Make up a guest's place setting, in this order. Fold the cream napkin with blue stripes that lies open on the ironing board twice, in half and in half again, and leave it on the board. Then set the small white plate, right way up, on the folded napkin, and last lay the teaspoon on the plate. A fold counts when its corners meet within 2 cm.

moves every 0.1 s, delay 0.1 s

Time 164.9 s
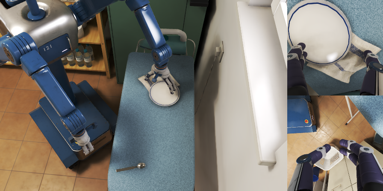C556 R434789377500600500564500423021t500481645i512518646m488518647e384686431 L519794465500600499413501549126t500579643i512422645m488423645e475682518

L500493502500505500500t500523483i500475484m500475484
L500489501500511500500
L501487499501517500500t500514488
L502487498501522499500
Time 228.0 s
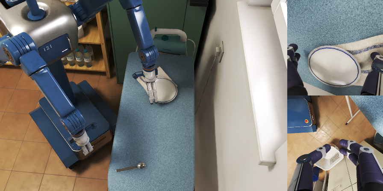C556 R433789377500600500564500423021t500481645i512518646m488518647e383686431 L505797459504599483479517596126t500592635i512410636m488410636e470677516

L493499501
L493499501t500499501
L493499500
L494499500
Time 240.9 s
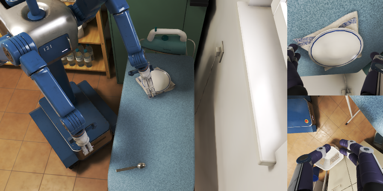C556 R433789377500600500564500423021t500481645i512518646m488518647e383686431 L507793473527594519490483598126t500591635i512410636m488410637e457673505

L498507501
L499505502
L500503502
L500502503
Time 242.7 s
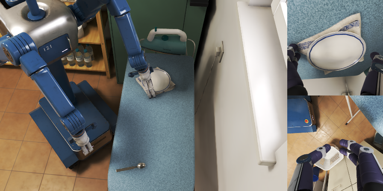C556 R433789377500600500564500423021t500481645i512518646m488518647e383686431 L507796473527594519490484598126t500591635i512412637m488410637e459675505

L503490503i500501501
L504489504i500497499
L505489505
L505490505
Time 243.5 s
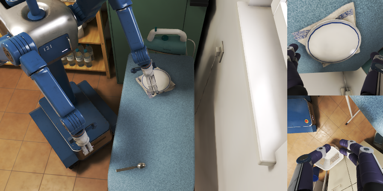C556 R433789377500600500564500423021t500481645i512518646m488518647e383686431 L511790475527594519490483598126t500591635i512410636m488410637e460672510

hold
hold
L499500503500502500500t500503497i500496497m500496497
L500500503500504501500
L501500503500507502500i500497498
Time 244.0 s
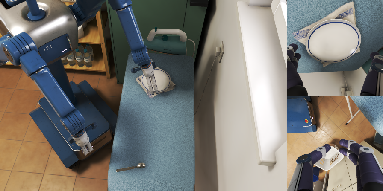C556 R433789377500600500564500423021t500481645i512518646m488518647e383686431 L511790475527594519491483598126t500592635i512410636m488410636e460672510

L501500503500511503500
L501500504500514504500
L501500504499516505500
L502500504499516506500
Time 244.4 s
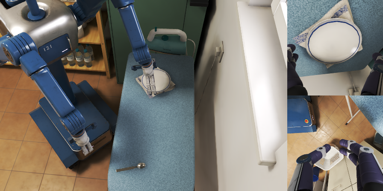C556 R433789377500600500564500423021t500481645i512518646m488518647e383686431 L511790475525596514510483598126t500594632i512407634m488407634e464672516

L502500504500516506500
L502500505500517505500
L501500505500517505500
L501501505500516505500
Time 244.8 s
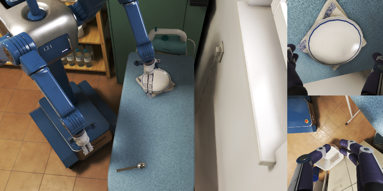C556 R433789377500600500564500423021t500481645i512518646m488518647e383686431 L512791475519598508533486593126t500594632i512407634m488407634e467673521

L502501504499516505500
L502501505499517506500
L502500505500517506500
L501500505500516505500
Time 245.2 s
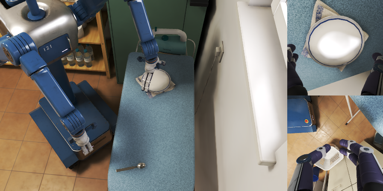C556 R433789377500600500564500423021t500481645i512518646m488518647e383686431 L513791476512599503557491582126t500594632i512407634m488407634e472675526

L501501505500516505500
L501501504500516505500
L502502504500515505500
L501504504500513504500
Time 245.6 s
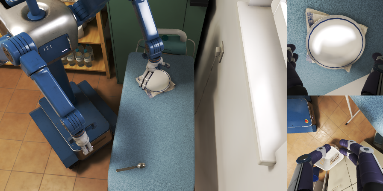C556 R433789377500600500564500423021t500481645i512518646m488518647e383686431 L514792476505600500576497565126t500594632i512407634m488407634e475678529

L501507504500510503500
L500510504500506502500
L499511504
L499510504
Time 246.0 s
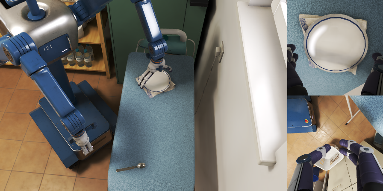C556 R433789377500600500564500423021t500481645i512518646m488518647e383686431 L514796476499600499585501553126t500594632i512407634m488407634e478681529

L499508504
L499505504
L499502504
L499500504
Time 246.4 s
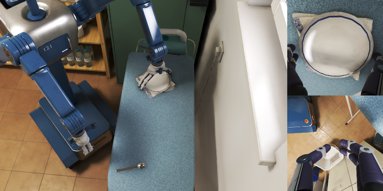C556 R433789377500600500564500423021t500481645i512518646m488518647e383686431 L514799476499600499585501553126t500594632i512407634m488407634e479682527

hold
hold
L500499504t500489509i500512509m500512509
L500499505
Lt500488509i500510507m500512508
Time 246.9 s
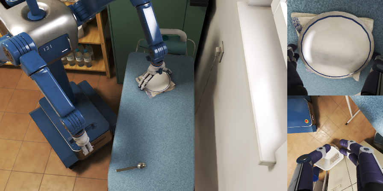C556 R433789377500600500564500423021t500481645i512518646m488518647e383686431 L514800476499600499585501553126t500588638i512413639m488413639e480683528

Lt500496501i500503501m500502500
Lt500490504i500509503m500507502
Lt500483507i500515506m500513505
Lt500481508i500516507m500514506
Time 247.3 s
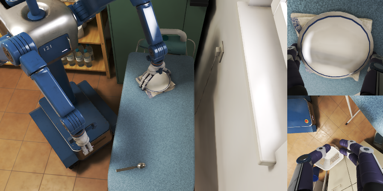C556 R433789377500600500564500423021t500481645i512518646m488518647e383686431 L514800477499600499585501553126t500587638i512414639m488415639e480683528

Lm500514506
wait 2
L500497504
L499495504
L499494503500500500500
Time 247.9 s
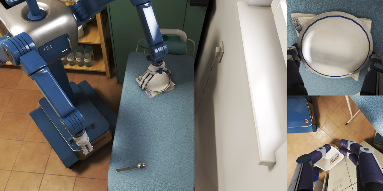C556 R433789377500600500564500423021t500481645i512518646m488518647e383686431 L514799477499600499585501553126t500585639i512414639m488415640e479682528

L499493503
L499494503
L498497503
L498499503
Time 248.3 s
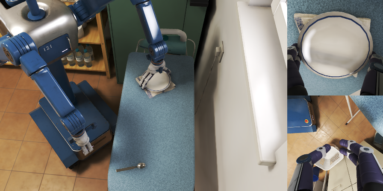C556 R433789377500600500564500423021t500481645i512518646m488518647e383686431 L514798476499600499585501552126t500585639i512414639m488415640e479682528

L498502504
L499503504
L499502504
hold
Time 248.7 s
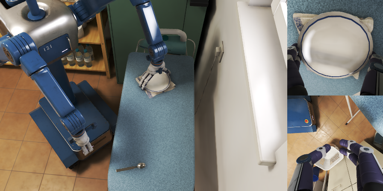C556 R433789377500600500564500423021t500481645i512518646m488518647e383686431 L514799476499600499585501552126t500585639i512414639m488415640e479682528

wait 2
L499499504t500492504i500508504m500507503
Lt500500499i500500501m500500501
L499499504t500502498i500498498m500498498
Lt500504497i500496497m500496497
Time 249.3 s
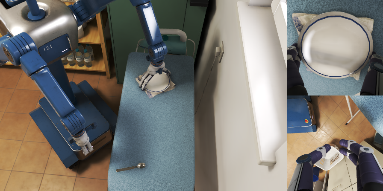C556 R433789377500600500564500423021t500481645i512518646m488518647e383686431 L514800476499600499585501552126t500586638i512414639m488415639e479682527

Lt500510492i500489492m500489492
Lt500511491i500489493m500488493
Lt500508494i500492495m500491495
hold
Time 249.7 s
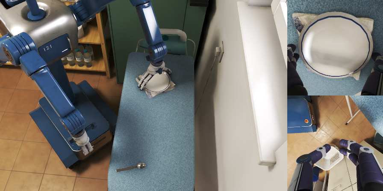C556 R433789377500600500564500423021t500481645i512518646m488518647e383686431 L514799476499600499585501552126t500596630i512403632m488404632e479682527

hold
hold
L499495504
L499490504
L499483504
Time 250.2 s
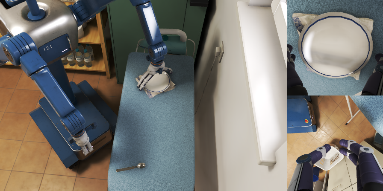C556 R433789377500600500564500423021t500481645i512518646m488518647e383686431 L514798476499600499585501552126t500598629i512402631m488402631e479681528

L499476504
L499473503
L499474503
L499480503
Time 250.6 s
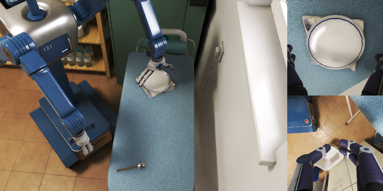C556 R433789377500600500564500423021t500481645i512518646m488518647e383686431 L514789476499600499585501552126t500598629i512402631m488402631e475677532

L500487504
L500493504
hold
hold
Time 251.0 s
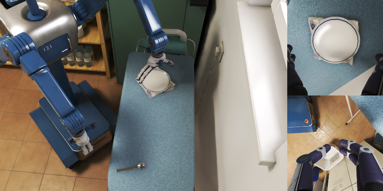C556 R433789377500600500564500423021t500481645i512518646m488518647e383686431 L514784476499600499585501552126t500598629i512402631m488402631e474676533

hold
Lt500497503i500503503m500503503
Lt500490509i500511508m500511508
Lt500482514i500519513m500519513
Lt500480514i500521513m500521513
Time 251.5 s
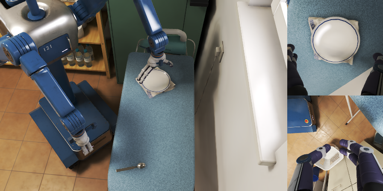C556 R433789377500600500564500423021t500481645i512518646m488518647e383686431 L514784476499600499585501552126t500590636i512410638m488410638e474676533

Lt500485509i500516509
Lm500509504
hold
hold
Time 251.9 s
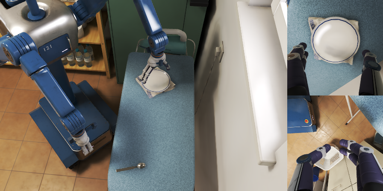C556 R433789377500600500564500423021t500481645i512518646m488518647e383686431 L514784476499600499585501552126t500576645i512425646m488425647e474676533

L498499500500497500500t500494500i500506500m500506500
L498498495499493500500t500488500i500512500m500512500
L497497489497488501500t500489500i500511500m500512500
L496496483496483501500t500490500i500510500m500511500
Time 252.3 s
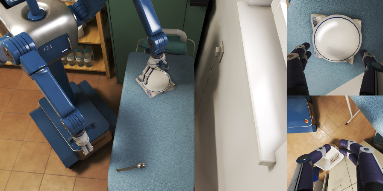C556 R433789377500600500564500423021t500481645i512518646m488518647e383686431 L513784473499600497580503560112t500565646i512436647m488437647e473675530

L496496477496478501500t500493500i500511500m500511500
L495495474495475502500t500494500i500511500m500511500
L494495471494474502500t500495500i500510500m500511500
L494495471494474502500t500494499i500511499m500511498
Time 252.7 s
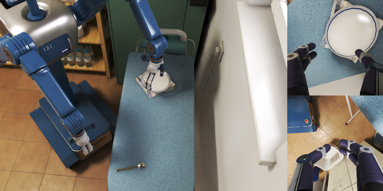C556 R433789377500600500564500423021t500481645i512518646m488518647e383686431 L512782460499600490554509584092t500557646i512448647m488449647e469674521

L495495471494474502500t500493500i500511496m500511494
L494495471494473502500t500492500i500511492m500512489
L494494471494474502500t500491499i500512486
L494494471494474502500t500491495i500504493m500504493
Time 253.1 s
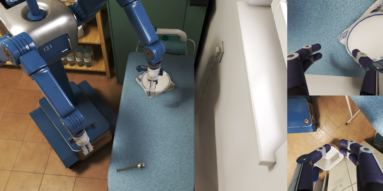C556 R433789377500600500564500423021t500481645i512518646m488518647e383686431 L510781447501598482517517597068t500548646i512463639m488464638e464674512

L494495471494474502500t500491492i500503493m500503494
L494495471494474502500t500491489i500501497
L494495471494474502500t500495493
L494496470493474502500t500497495
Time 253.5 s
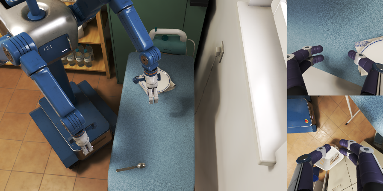C556 R433789377500600500564500423021t500481645i512518646m488518647e383686431 L508779435506597477483524596054t500538637i512466633m488467632e459675505

L494497468492475503500t500498496
L494498466491477504500t500497500i500502499m500502500
L494500464489479505500t500494501i500505498m500505499
L495502461488480505500t500499499i500500499m500500501
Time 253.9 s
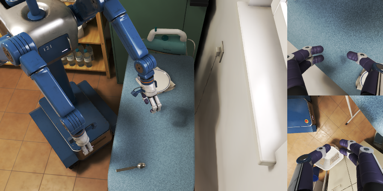C556 R433789377500600500564500423021t500481645i512518646m488518647e383686431 L506778417511594468445533577048t500534633i512468632m488469632e453679494

L495504460487482505500i500499500m500498500
L495505459485482506500
L494505459485482506500t500501499
L494505459485483506500
